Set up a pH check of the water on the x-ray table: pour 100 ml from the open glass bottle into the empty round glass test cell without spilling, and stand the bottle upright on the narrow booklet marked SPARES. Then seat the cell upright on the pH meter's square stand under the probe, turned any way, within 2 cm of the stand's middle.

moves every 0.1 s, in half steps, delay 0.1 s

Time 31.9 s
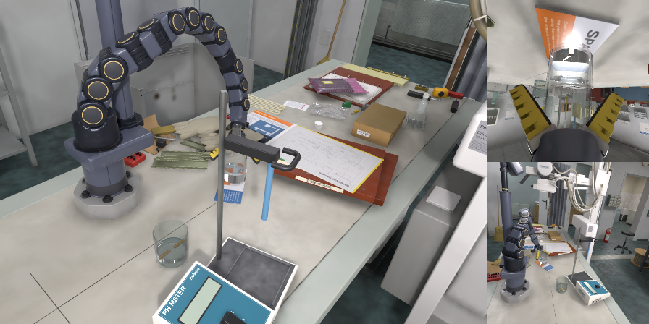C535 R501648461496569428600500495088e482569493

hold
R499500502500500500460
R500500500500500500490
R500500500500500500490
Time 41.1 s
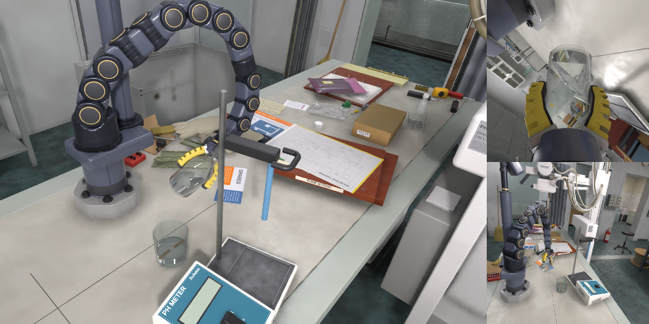C535 R479634430444557440579559482061e497559466

R551500563492500466500
R547502563490498465500
R543504563491498463500
R538506563492498466500e479502550
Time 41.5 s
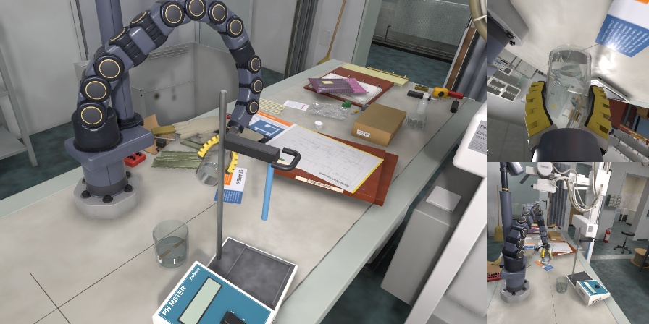C535 R491635444461566435592534479061e491558479

R536506562492498466500
R536510559493498468500
R531514552493500471500
R518528538496500479500
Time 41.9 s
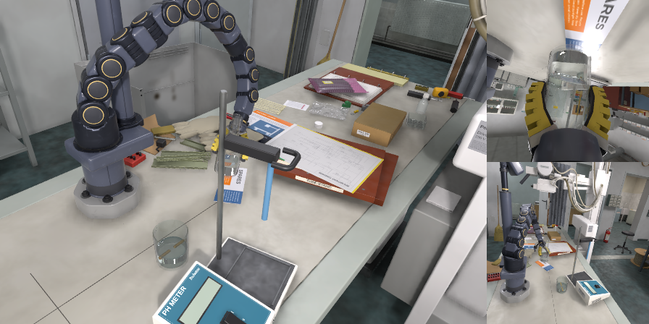C535 R499637457479569431597508479061e487561489

R510538524498498487500
R502536508
R497528501
R497522501
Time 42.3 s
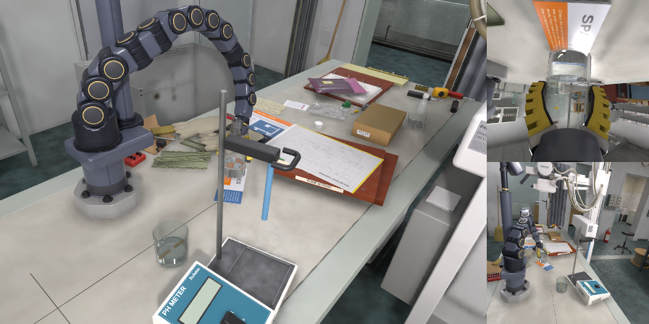C535 R500645462485569429598500479061e487568491

R499518502
hold
R500502500
hold
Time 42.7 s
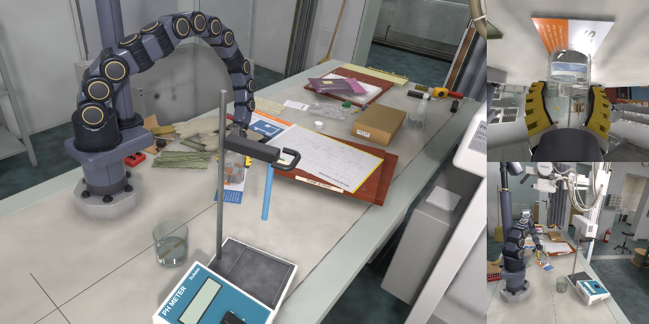C535 R500648462485569429598500479061e488570491

hold
R500502500500500500522
hold
hold
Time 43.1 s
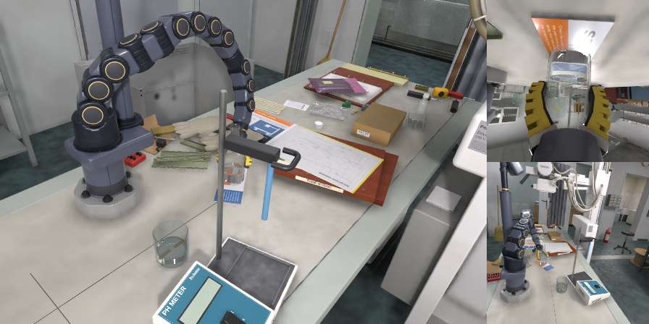C535 R500648462485569429598500479071e488570491

hold
R501496503
R504488509
R507476520
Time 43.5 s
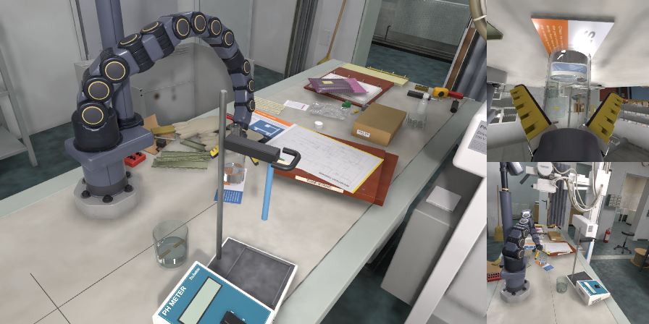C535 R500647462485569429598500479088e488569492

R509460533
R512452539
R512450539
R509458533
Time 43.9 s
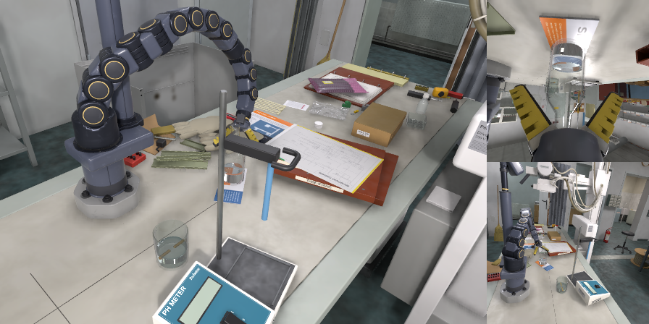C535 R503638469485569429598500479088e486563494

R507472525
R504484514
hold
hold
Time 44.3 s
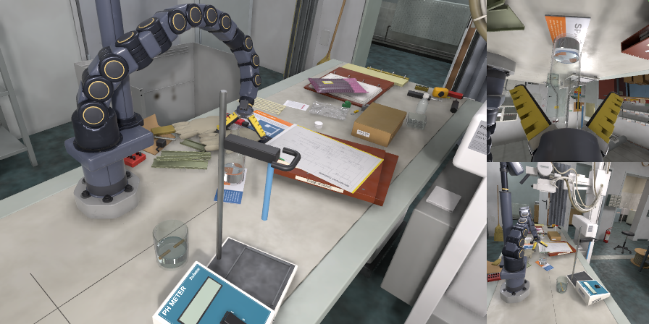C535 R504633474485569429598500479088e485561495

hold
R499488493503504499500
R498474483504510497500
R495454468506518494500
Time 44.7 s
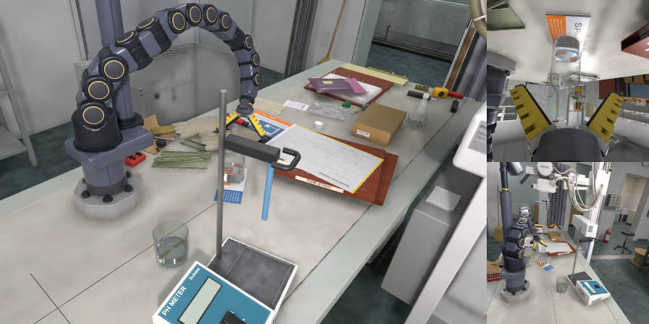C535 R504631473484570431597500477088e485558493

R492436457508524493500
R492424449511528492500
R490422440511532492500
R484428431509530492500
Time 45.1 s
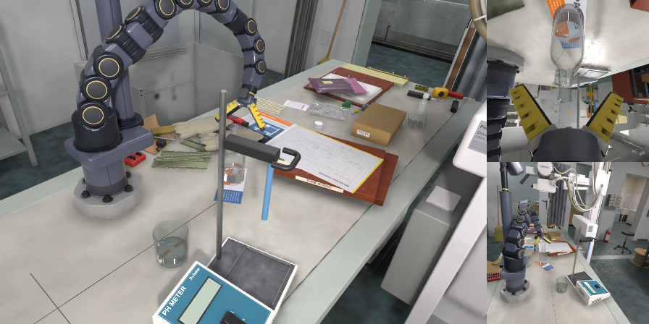C535 R502617463475576440591497459088e484541481

R480438422507526492500e489430422
R473456414504522497500
R466478410503516499500
R464500409500508500500
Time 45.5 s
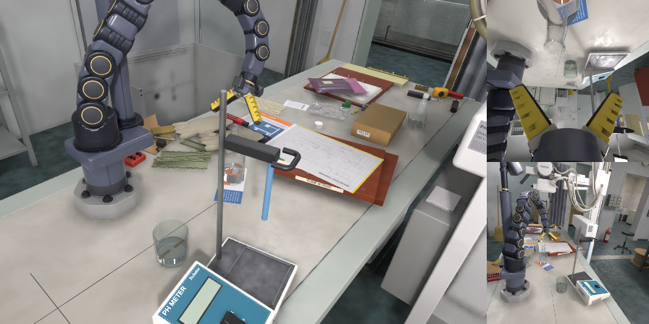C535 R496605445468580449582496442088e481528465

R461520411496500503500
R460536416494494506500
R460548420492490507500
R461556427492488507500
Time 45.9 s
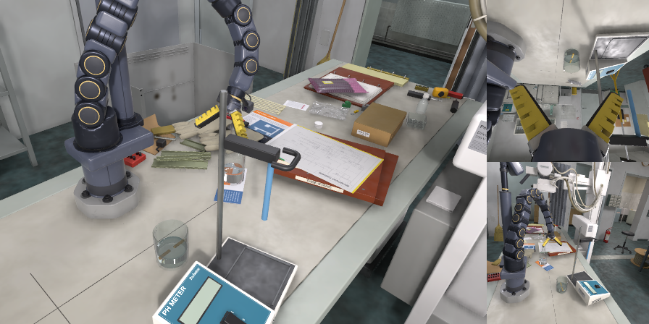C535 R488611426466578447582497443088e480532458

R462564433492486507500e518556492
R463568435491482508500
R463570440491482508500
R465566444492482507500
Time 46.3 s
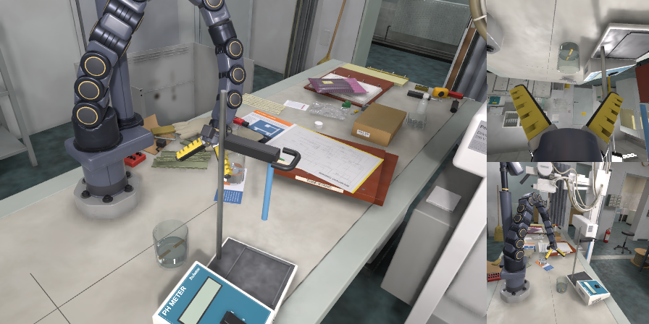C535 R479625410469571437588498453088e485548458

R468560450494484506500
R477544464495488504500
R485528478496492503500
R492514489
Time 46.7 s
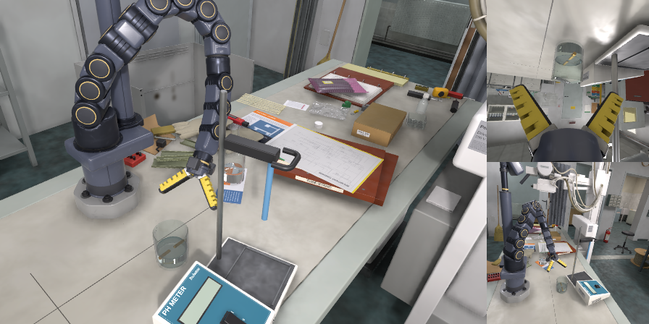C535 R473637401473567431593500463088e487562460

hold
hold
hold
R499506497
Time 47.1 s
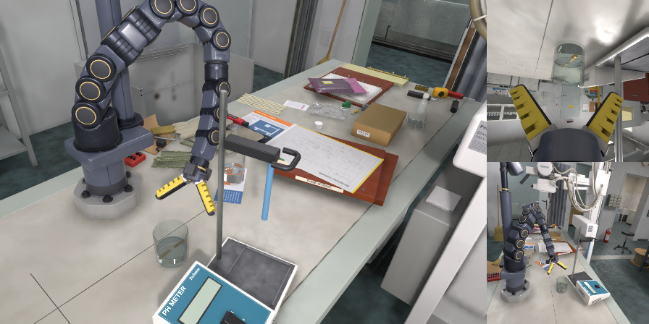C535 R473638400473567431593500464088e487563460

R496512491
R494522483
R492530477
R489536471
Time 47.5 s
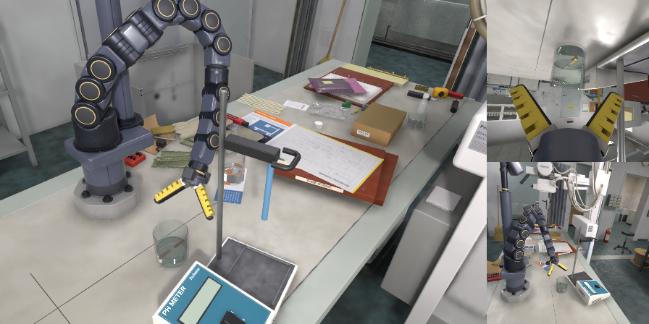C535 R472642397473567431593500464088e488569458

R486538464
R487534465
R487526470
R489518478
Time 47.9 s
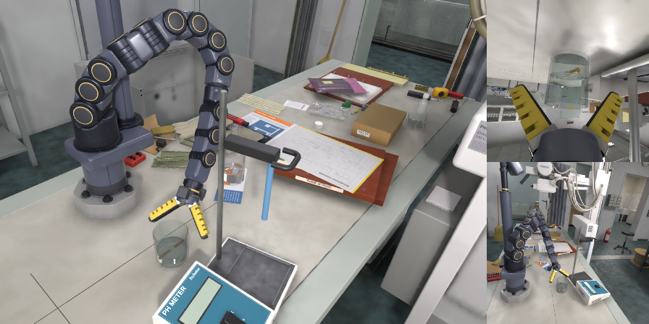C535 R469650390473567430593500464088e489579453

R494512485
hold
R499502497
R500500500500500500460
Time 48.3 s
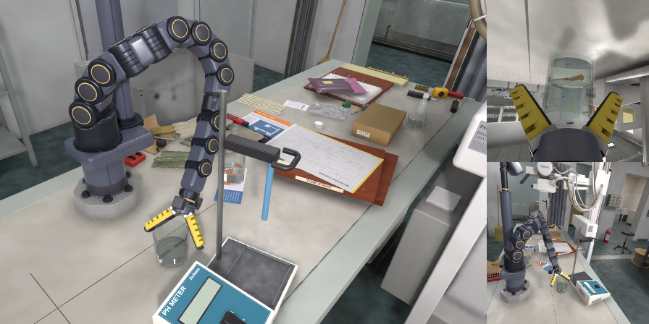C535 R468652387473567430593500464088e489581452

R500500500500500500460
R500500500500498500460
R500500500500500500460
R500500500500500500490
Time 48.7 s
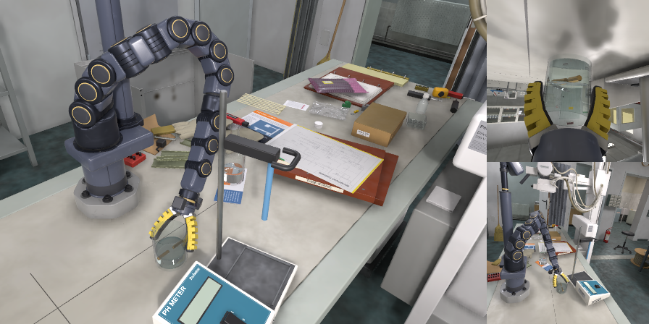C535 R468652387473567430593500464066e489581452

R500500500500500500490
R500500500500500500490
hold
hold
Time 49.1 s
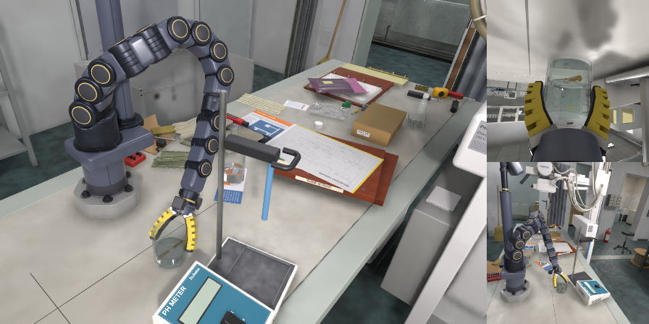C535 R468652387473567430593500464065e489581452

hold
hold
R500490500
R500480500
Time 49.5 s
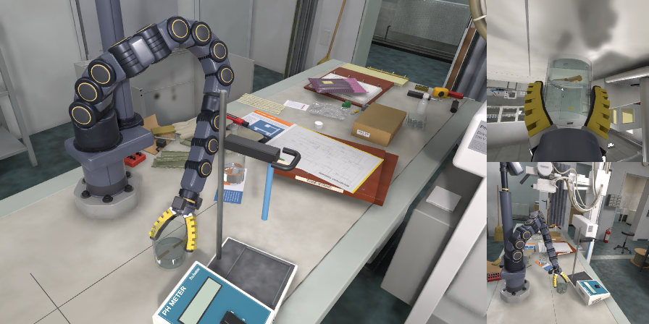C535 R468652387473567431593500464065e489581452

R502466501
R505454507
R518454526
R534462546500502500500
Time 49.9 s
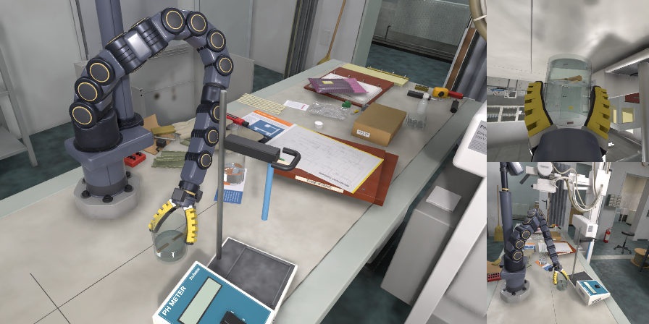C535 R469644389473567431593500464065e488570454

R544480560499504502500
R556496564500504500500
R568498550500504500500
R581494532500504500500
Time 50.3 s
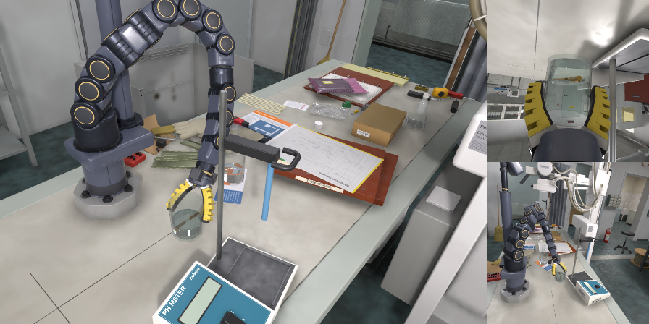C535 R480640401471567432592500462065e491563458

R588490511
R589486493498502499500
R587484480498502499490
R583484471
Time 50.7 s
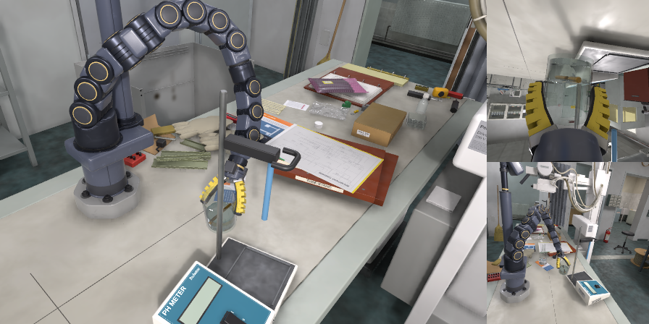C535 R499637403469567432591500459064e499561450

R578486459501500498500
R570488450500502500500
R551498439
R533506429500502500500
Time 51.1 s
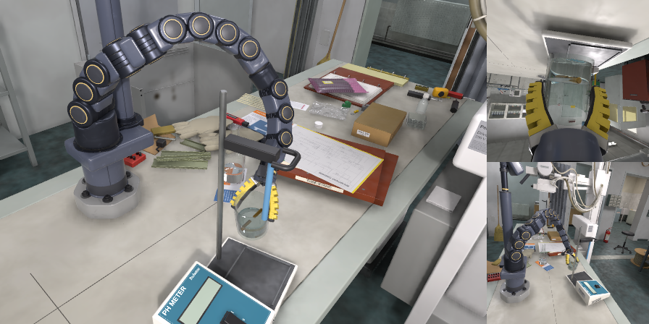C535 R515635393468567433591500458064e506562436

R513512425
R496520426500502500500
R494528446
R496532466
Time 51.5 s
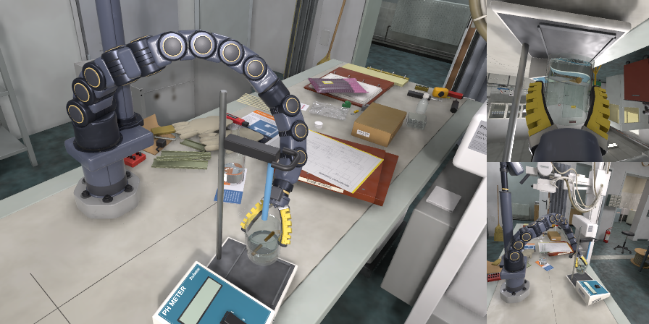C535 R517638377467567433590501456064e507567422

R498528483
R498520495
R499510502
hold
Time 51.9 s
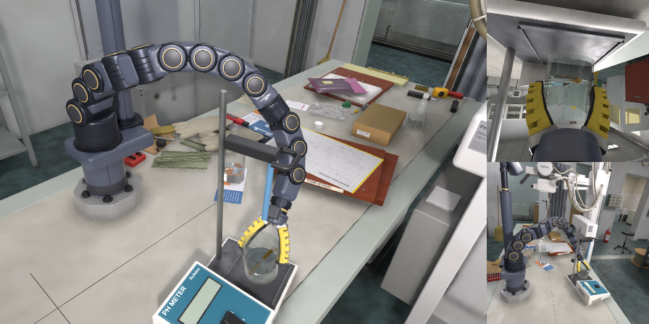C535 R517644374467567433590500456064e508571420

hold
hold
R502500501497500501500
R502500501495500502500
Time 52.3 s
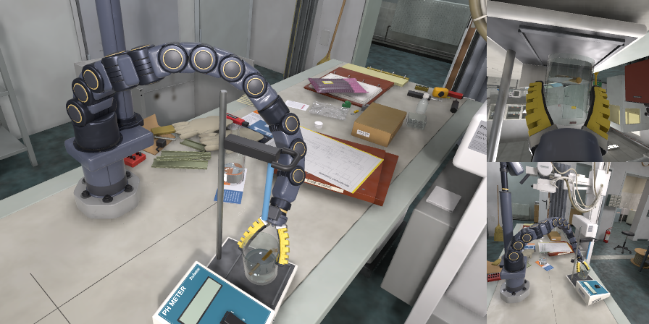C535 R516644374467566433590500456064e508572420

R499500502493500505500
R499500502489502508500
R501502503487502507500
R503504504487500507500
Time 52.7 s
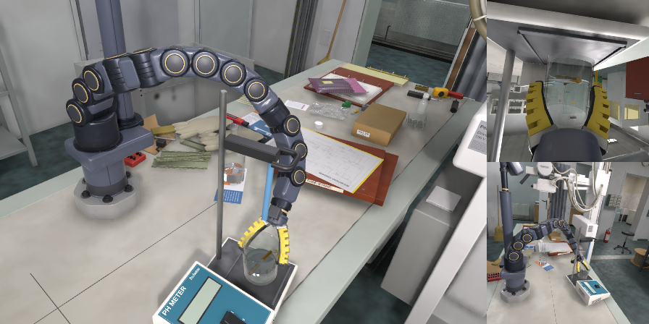C535 R517644374464560429590501455064e509576421

R503504504486498508500
R503502502487500507500
R499504502491500504500
R499510502495500502500
